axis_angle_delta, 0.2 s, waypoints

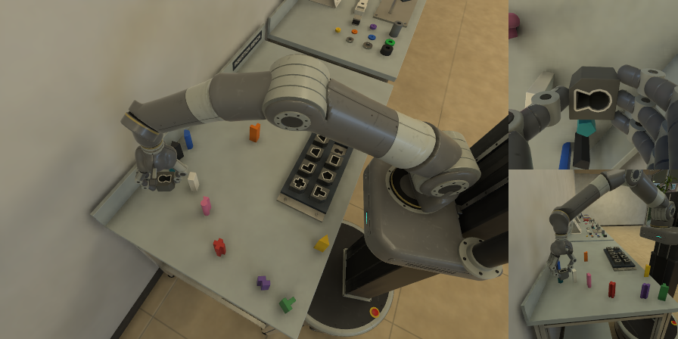R 761 11 125, 6 1 -100, 97 23 6, 48, tips 0 -37 175, 30 34 178, 0 35 178, -30 34 178. Base. Camera 417 410 927, 7 -52 -85, -98 -19 3

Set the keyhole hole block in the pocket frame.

position: -4.6 -2.9 2.4; rotation: 0.02 0.16 -0.99 3.0; gripper: 3.4; thumb: 0.0 1.7 -0.4; index: 0.0 -0.9 -0.2; middle: 0.0 -1.1 -0.2; ring: 0.0 -1.0 -0.2
base: 0.0 0.0 0.0
